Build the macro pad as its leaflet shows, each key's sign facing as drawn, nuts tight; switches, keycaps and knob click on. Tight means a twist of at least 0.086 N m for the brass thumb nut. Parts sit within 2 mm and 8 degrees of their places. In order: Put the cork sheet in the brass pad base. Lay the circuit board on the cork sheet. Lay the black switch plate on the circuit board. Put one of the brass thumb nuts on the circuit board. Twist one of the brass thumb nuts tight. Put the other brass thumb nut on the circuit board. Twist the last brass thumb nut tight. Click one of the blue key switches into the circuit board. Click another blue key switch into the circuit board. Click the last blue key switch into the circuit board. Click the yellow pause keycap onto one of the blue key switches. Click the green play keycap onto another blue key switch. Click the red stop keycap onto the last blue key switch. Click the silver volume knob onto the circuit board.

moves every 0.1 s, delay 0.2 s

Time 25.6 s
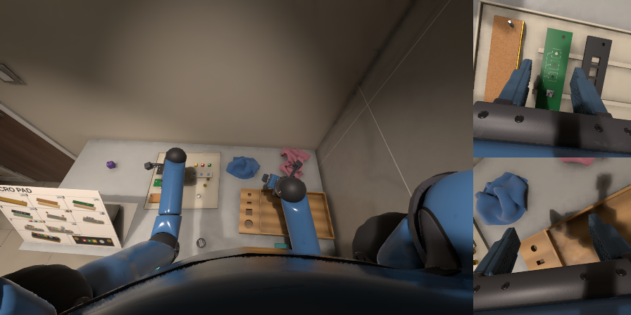C557 R540671330502587550592518465094e557648228 L413696346452588500500500600054e443648266

hold
L499503500
L498506500
L496511500
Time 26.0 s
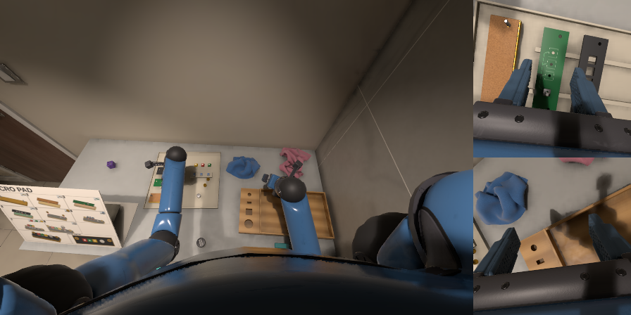C557 R540671331502587550592518465094e557648229 L413696346452588500500500600054e443648266

L494515499
L495514499
L498512500
L500508500
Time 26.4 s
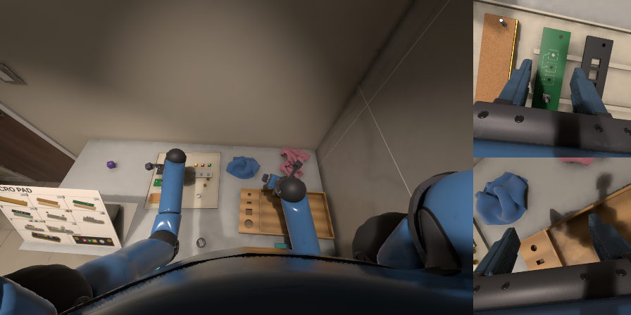C557 R540671331502587550592518465094e557648228 L411701346452588500500500600054e443648266

L500504500
hold
hold
L500499500500499500460
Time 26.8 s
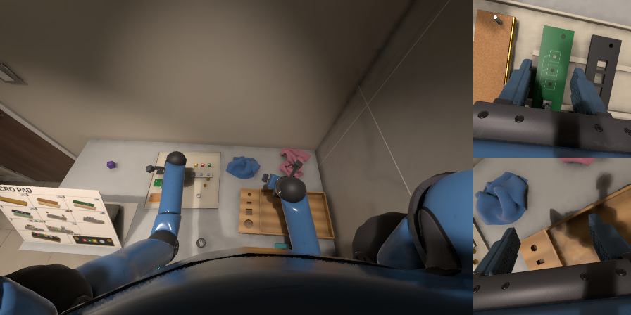C557 R540671331502587550592518465094e557648228 L411704346452588500500500600054e443648266

L500500500500499500460
L500500500500500500460
hold
L500499500500500500460
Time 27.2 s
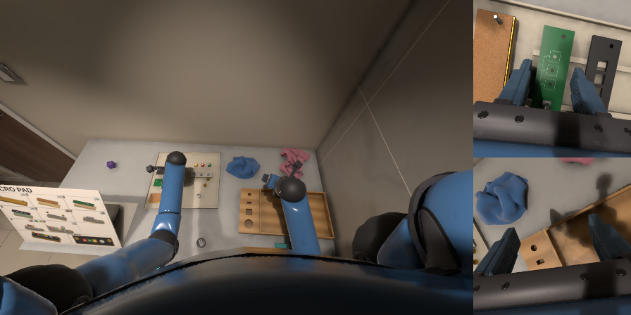C557 R540671331502587550592518465094e557648228 L411704346452588499499500600054e443648267

L500499500500500500490
L500500500501500500490
L500500500500500500490
hold
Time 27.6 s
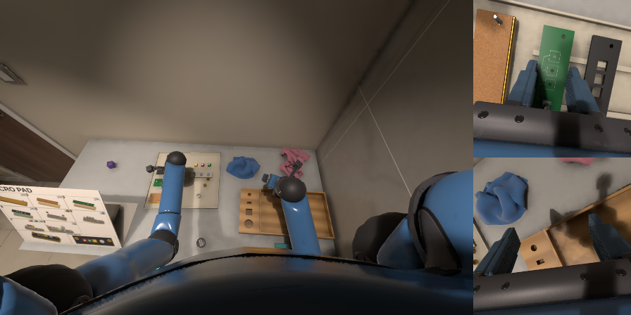C557 R540671331502587550592518465094e557648228 L411704346452588500499500600041e443648266

hold
hold
hold
L501495499
L501490498
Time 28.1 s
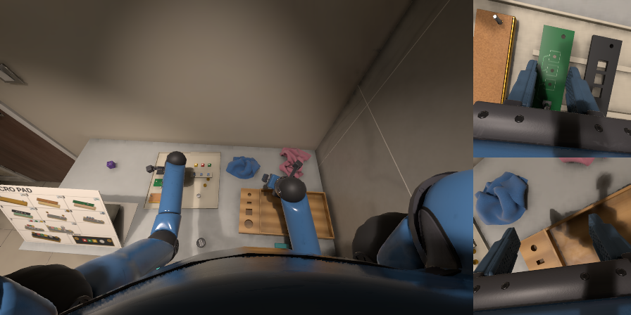C557 R540671331502587550592518465094e557648228 L411704346452588499499500600041e443648267

L501485491
L502481481
L504483469
L506488461
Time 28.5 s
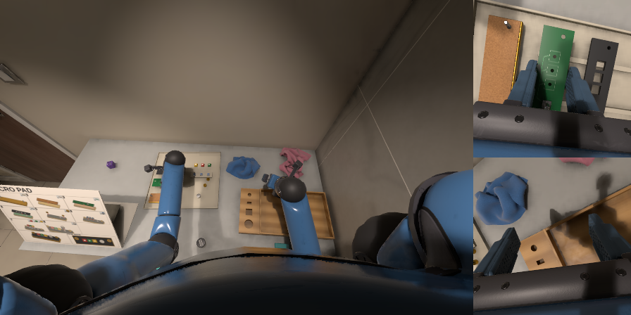C557 R540671330502587550592518465094e557648228 L411699343452588500499500600041e443649264

L506496460
L505502464
L503505474
L502505485
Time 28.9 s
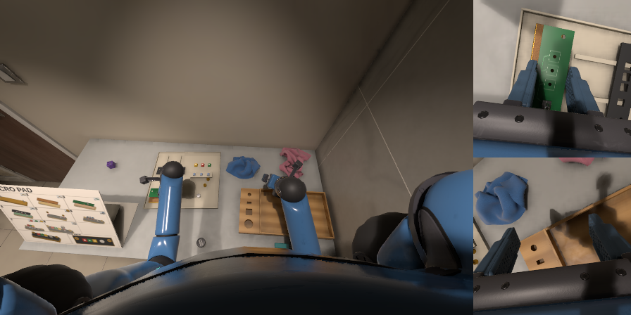C557 R540671331502587550592518465094e557648229 L414695327452588500499500600041e444652250

L501503494
hold
hold
hold
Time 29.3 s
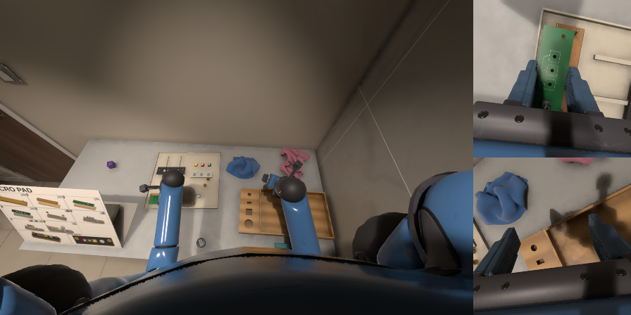C557 R540671331502587550592518465094e557648228 L414697321452588499499500600041e444652242

L498500502
L496500505500500499500
L493501509
L491501512
L493501509
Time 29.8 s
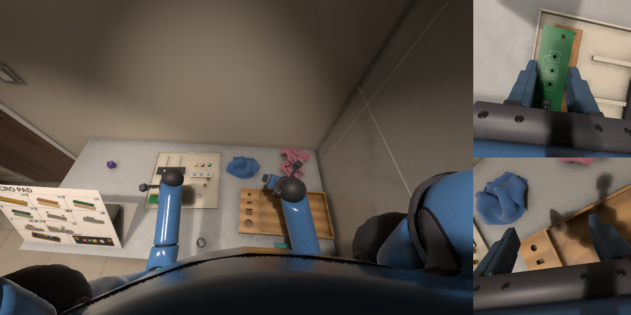C557 R540671331502587550592518465094e557648229 L413697322453588499499500600041e444652243

L496502505
L499502502
L500502500
L500502500
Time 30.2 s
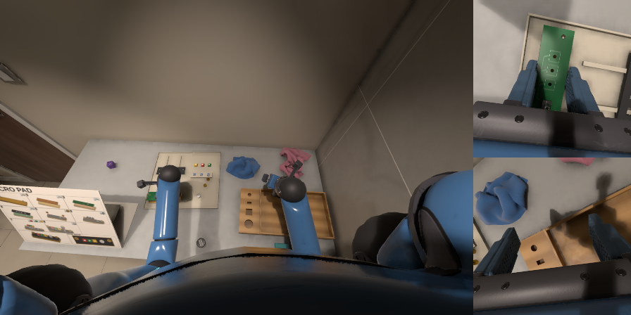C557 R540671330502587550592518465094e557648228 L410698326453588499499500600041e444652247

L499502500
L500501499
L500501499
L501501500
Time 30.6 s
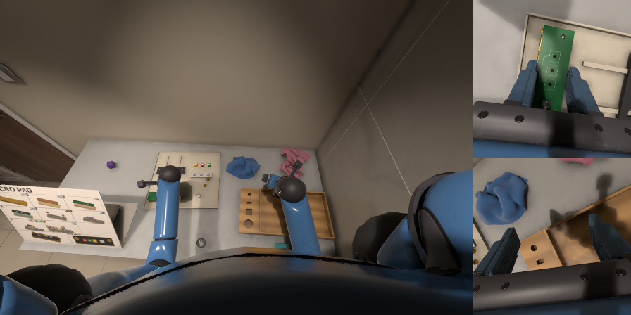C557 R540671331502587550592518465094e557648228 L410699326453588499499500600041e443652247

hold
L500501501
hold
L500501500
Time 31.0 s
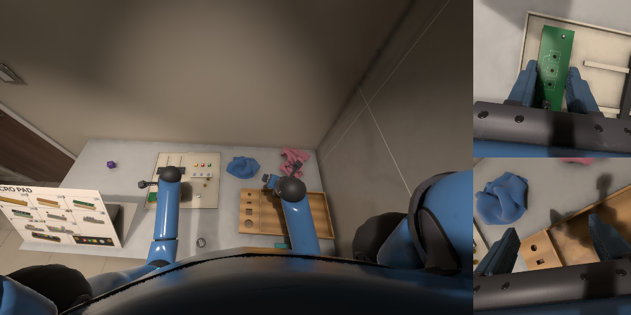C557 R540671331502587550592518465094e557648228 L411699326453588499499500600041e444652247

hold
hold
hold
L500501500
L500502500
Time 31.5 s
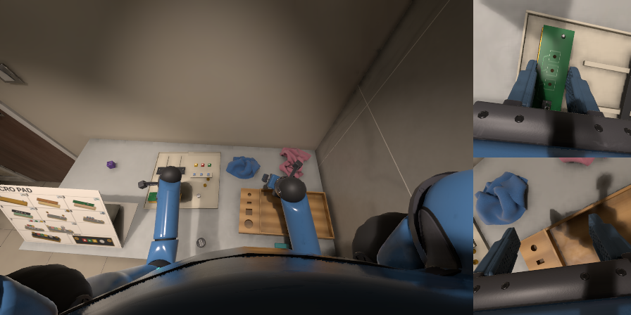C557 R540671331502587550592518465094e557648228 L411700326453588499499500600041e444652247

L500504500
L500505500
L500504500
L500502500
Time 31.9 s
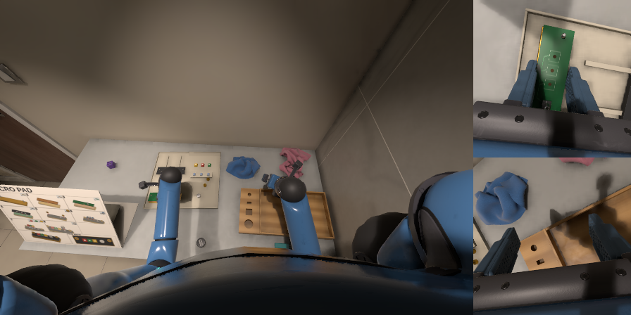C557 R540671331502587550592518465094e557648229 L411702326453588499499500600041e443652247

hold
hold
L500501500500500500513
hold
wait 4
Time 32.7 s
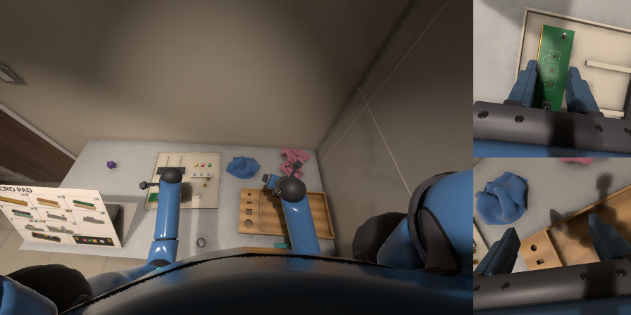C557 R540671331502587550592518465094e557648229 L411702326453588499499500600041e443652247

hold
hold
L500493502
L501487506
L501482517
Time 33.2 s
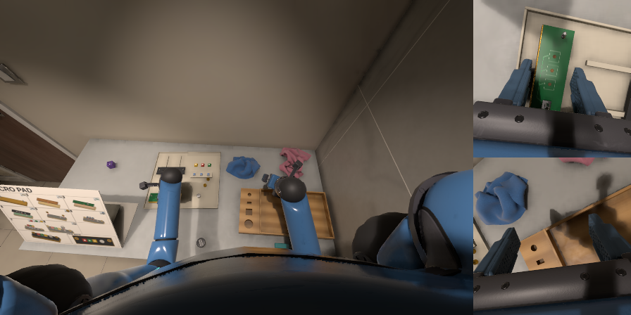C557 R540671331502587550592518465094e557648228 L411702326453588499499500600054e443652247

L502479530500500501500
L503485544
L504494554500500501500
L504499555
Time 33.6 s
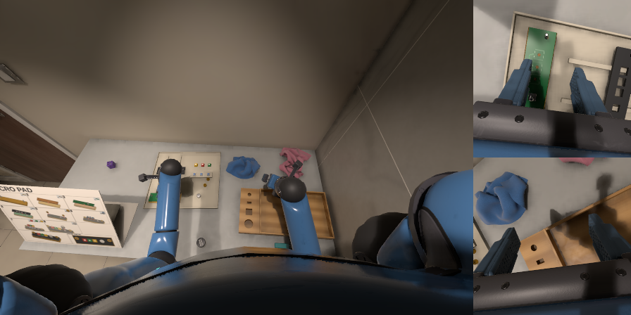C557 R540671331502586550592518465094e557648229 L411695334452588499499500600054e443651255

L503501550
L502503535501500501500
L502504521
L501503509
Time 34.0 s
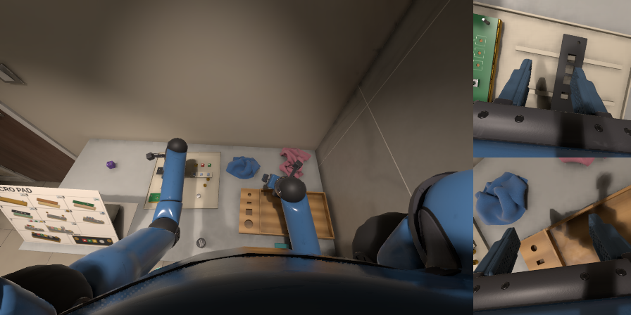C557 R540671330502587550592518465094e557648228 L413694359451587499499501600054e443642280

hold
hold
L500500500
hold
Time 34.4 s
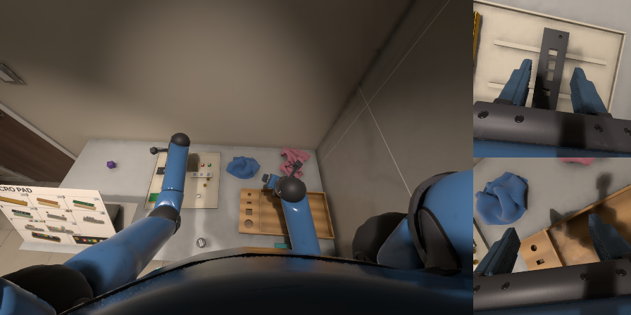C557 R540671331502587550592518465094e557648229 L413695363451587500499500600054e443641283

L499503500
L498506500
L496511500
L495514500
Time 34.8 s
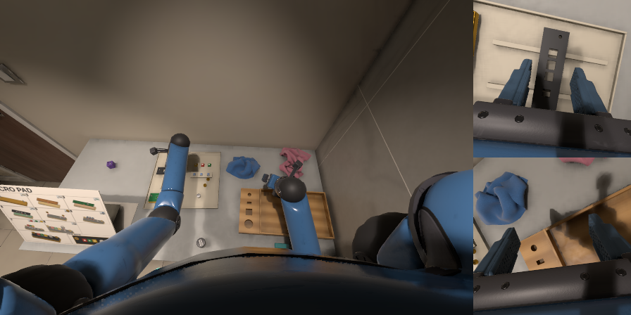C557 R540671331502587550592518465094e557648228 L413697363451587500499500600054e443641283

L496515499
L497513499
L498508499
L500503500
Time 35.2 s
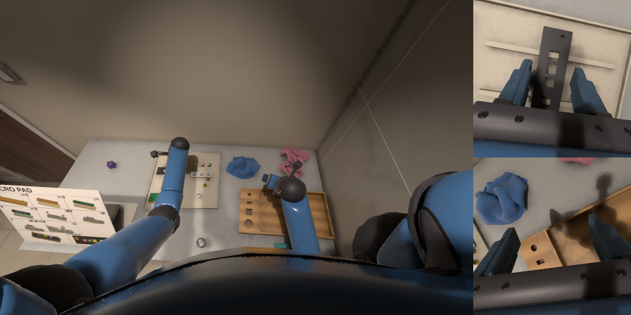C557 R540671331502587550592518465094e557648228 L411703363451587500499500600054e443641284

L500501500
hold
L500500500
L500500500500501500460
L500500500500501500460
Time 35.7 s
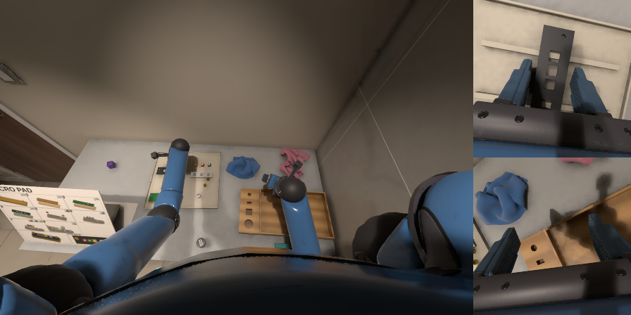C557 R540671331502587550592518465094e557648228 L411704363451587500499500600054e442640284

L500500499500500500460
hold
hold
L500499500500500500460
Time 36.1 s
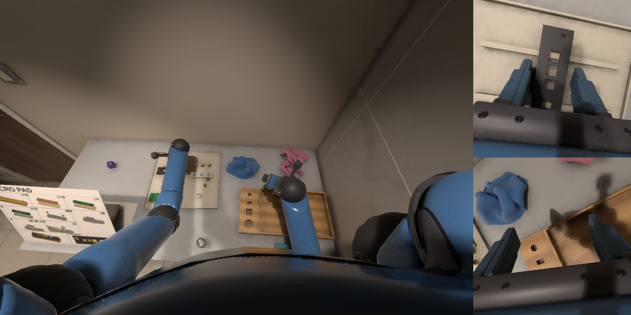C557 R540671331502587550592518465094e557648228 L411704363451587500500500600054e442641284

L500499500500500500490
L500500500500500500490
L500500500500500500490
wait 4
L500495500
L500489499
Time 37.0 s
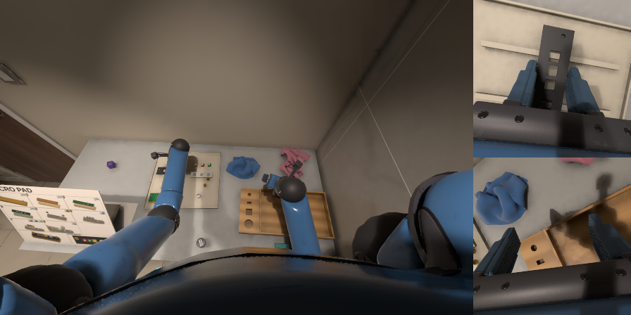C557 R540671331502587550592518465094e557648228 L411704363451587500500500600041e442641284

L500481496
L500475492
L500475482
L500479470
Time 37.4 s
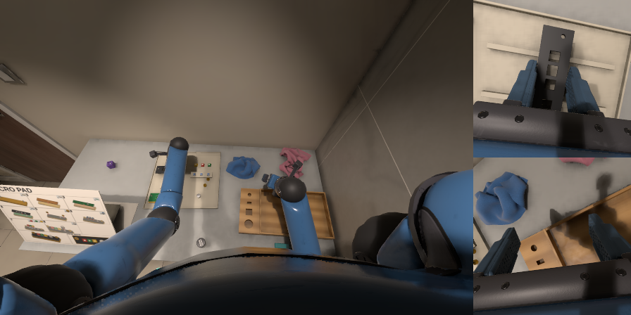C557 R540671330502587550592518465094e557648228 L411699362451587500500500600041e442641282

L499487458
L499495451
L500499448
L500500448
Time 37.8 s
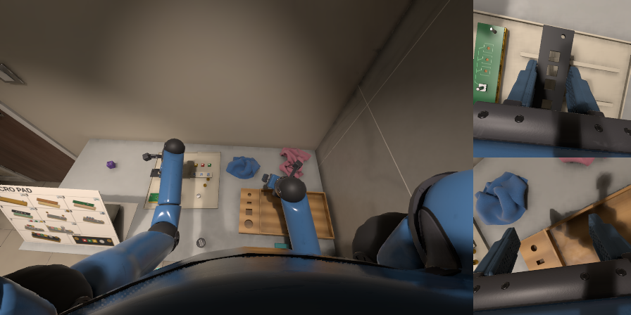C557 R540671330502587550592518465094e557648228 L411690349451587501500499600041e443647269

L499501453
L500501460
L500500471
L500500483
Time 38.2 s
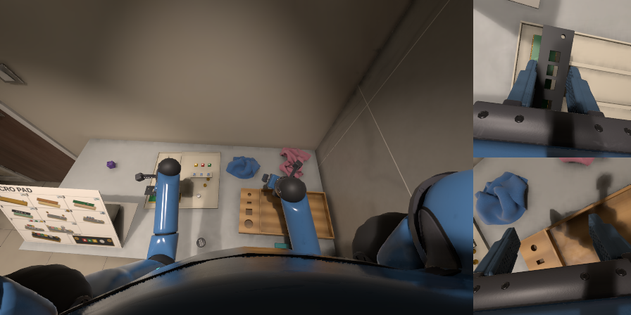C557 R540671331502587550592518465094e557648229 L410690327451587501500499600041e444652248

L500500493
hold
hold
L500500500
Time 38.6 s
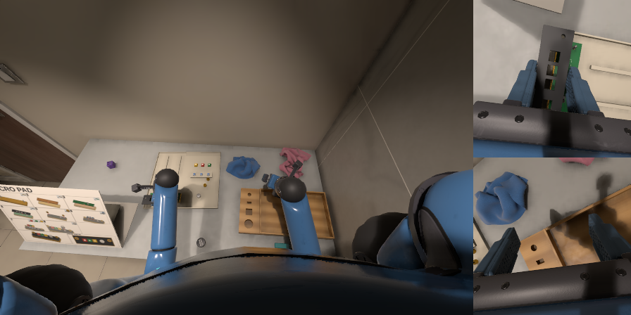C557 R540671331502587550592518465094e557648229 L410690319451587500500500600041e444652240

L500500500
L500502502
L500505506
L500509512500500499500
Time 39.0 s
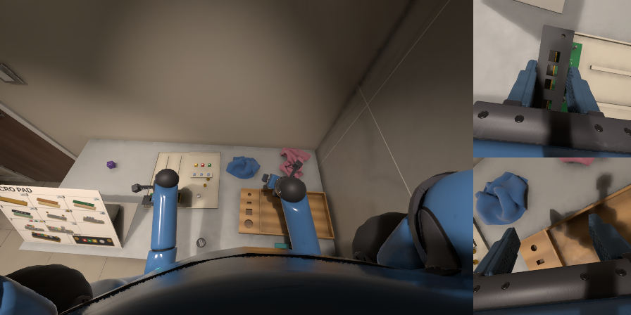C557 R540671331502587550592518465094e557648228 L410690319451587500500500600041e444652240

L500511516
L500510514
L500508510
L500506505
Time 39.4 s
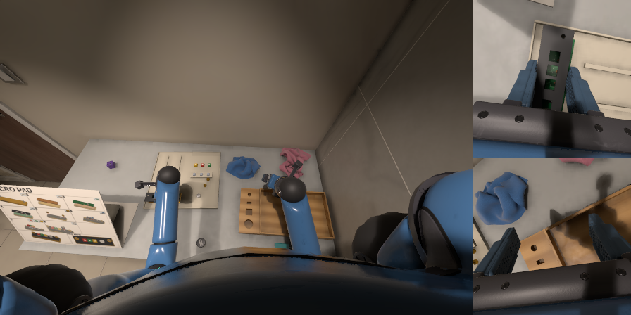C557 R540671330502587550592518465094e557648228 L410695325451587500500500600041e444652245

L500505501
L501504500
L500504499
L500503500
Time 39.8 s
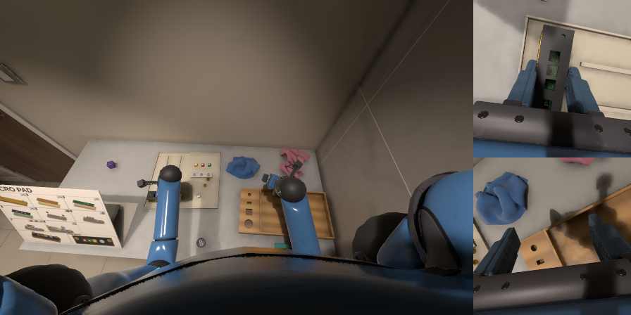C557 R540671331502587550592518465094e557648228 L410697326452587500500500600041e444652247

L499501500
L500501500
hold
L501501499
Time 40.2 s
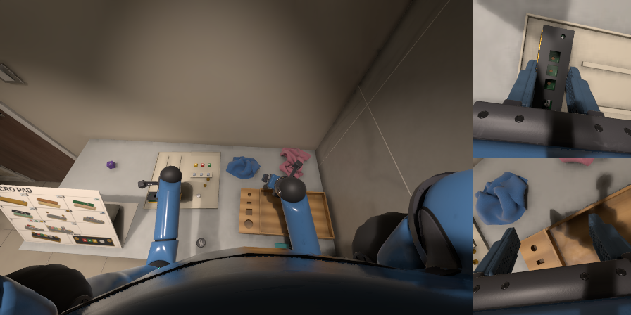C557 R540671331502587550592518465094e557648228 L410698326452588500500500600041e444652246

L501501500
hold
L500500501
L499501501
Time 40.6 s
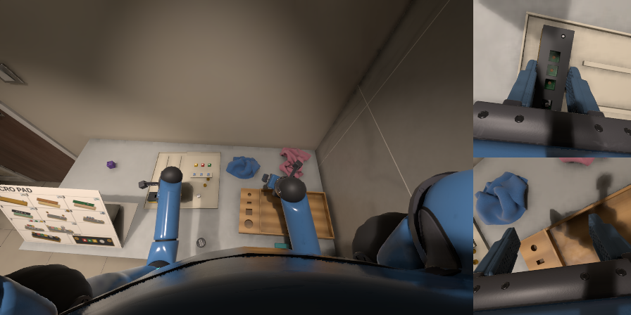C557 R540671331502587550592518465094e557648228 L411699326452587500500500600041e444652246

L499501500
hold
hold
L500501500
L500502500
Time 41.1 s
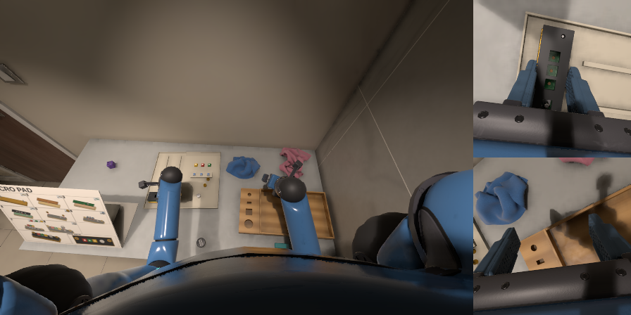C557 R540671331502587550592518465094e557648228 L410700326452587500500500600041e444652246

L500504500
L500505500
L500504500
hold
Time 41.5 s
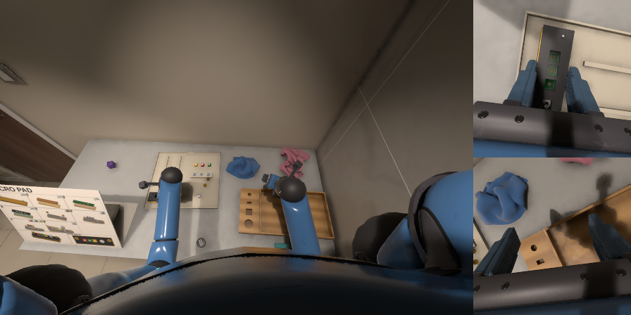C557 R540671331502587550592518465094e557648229 L410701326452587500500500600041e444652246

L500501500
hold
L500501500500500499500
hold
hold
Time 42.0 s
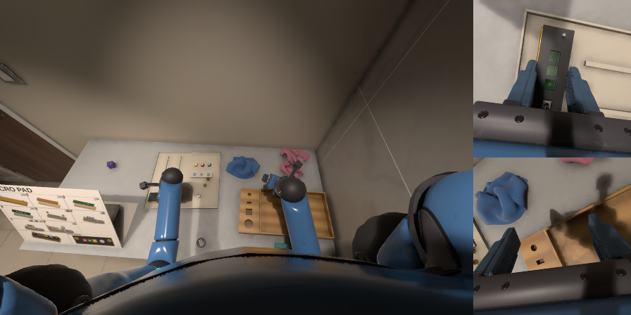C557 R540671331502586550592518465094e557648229 L410702326451587500500500600041e443652247

L500501500500500500513
hold
hold
hold
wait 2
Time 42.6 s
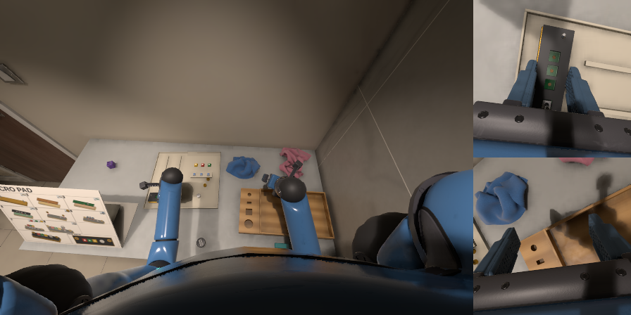C557 R540671331502587550592518465094e557648229 L410702326452588500500500600048e444652246

hold
hold
L500494500500500500472
L501488500501499499500
L503483501504494499500
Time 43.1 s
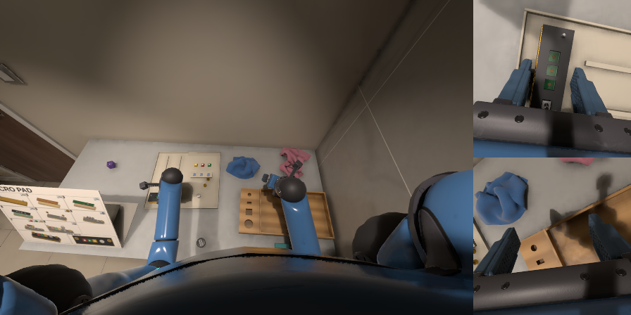C557 R540671331502587550592518465094e557648228 L410702326452588500500500600054e444652246

L507482502507487498500
L513487504512476496500
L518494506516466495500
L521499508518460494500
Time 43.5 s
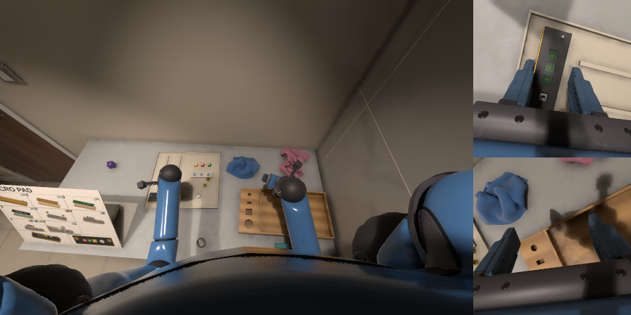C557 R540671331502587550592518465094e557648229 L413694327454589501485491598033e444652248

L523500508519456493500
L523500508519454493500
L523500507518454493500
L523500507516454493500
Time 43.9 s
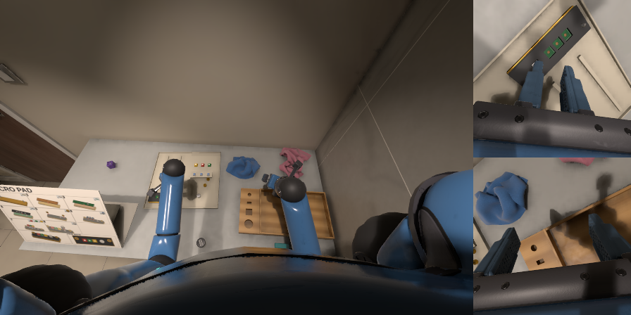C557 R540671330502587550592518465094e557648228 L422694330463593500429471564026e444651251

L523499508515453493500
L523499508514453493500
L524500508512453493500
L523500508511452493500
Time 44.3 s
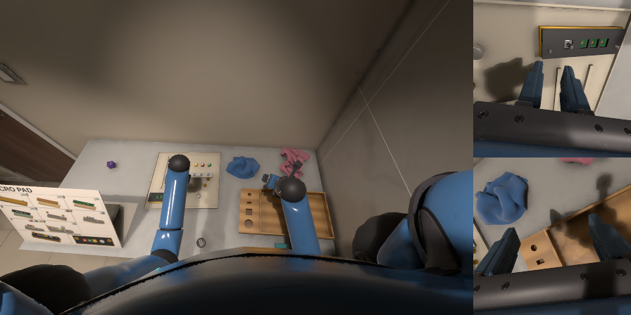C557 R540671331502587550592518465094e557648229 L431694333471596500404471503026e445651254

L523500508510452493500
L523500507509452493500
L523499507508451493500
L523499508507451493500
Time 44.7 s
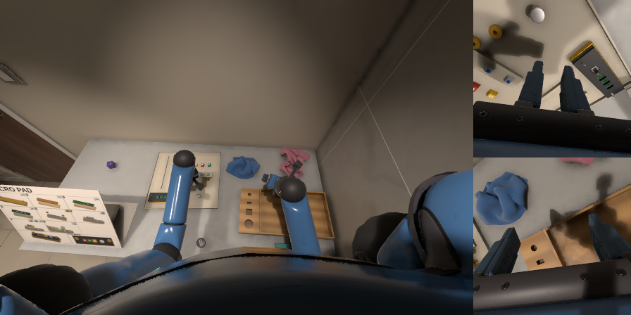C557 R540671331502587550592518465094e557648228 L442694337482598500427486434026e446650258

L523500508505452493500
L522502507504453493500
L520505507503456493500
L516511505501466495500
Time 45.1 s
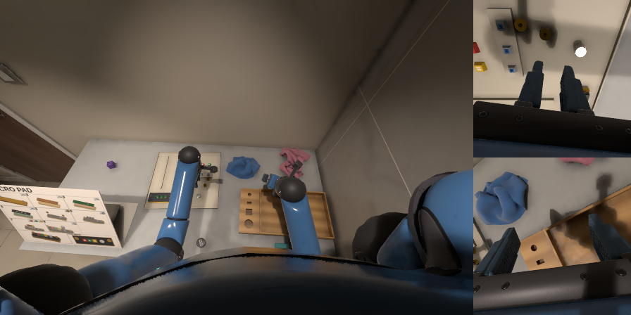C557 R540671331502587550592518465094e557648228 L452694340492600500491499400026e447649262

L511515503500478497500
L505513502500489498500
L501508501
L500504500
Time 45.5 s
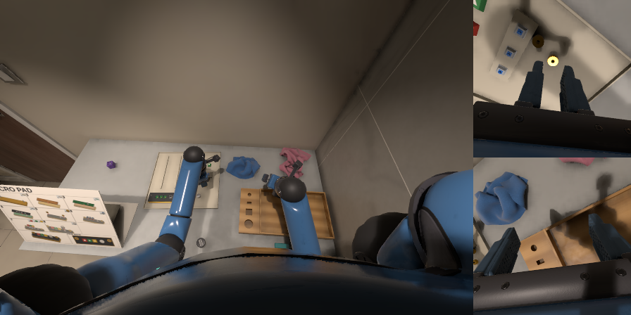C557 R540671331502587550592518465094e557648228 L460698342500600500542500409026e448649264

L500501499
hold
hold
L500503500
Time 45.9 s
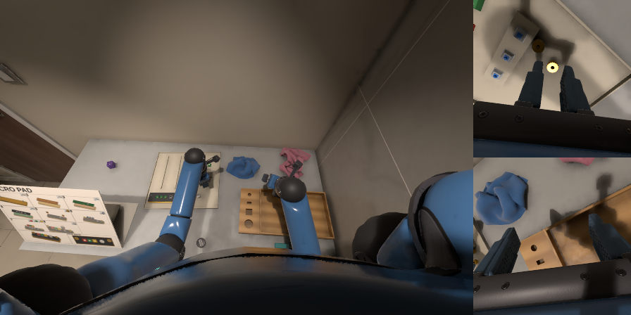C557 R540671331502587550592518465094e557648228 L460701343500600500545500411026e448649264

L500507499
L499512499
L499514500
L500510500
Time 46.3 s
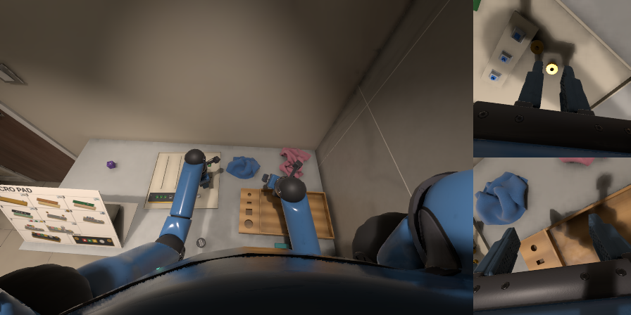C557 R540671331502587550592518465094e557648228 L460704342500600500545500411026e448649264

L500505500
hold
hold
L500500500501499500474
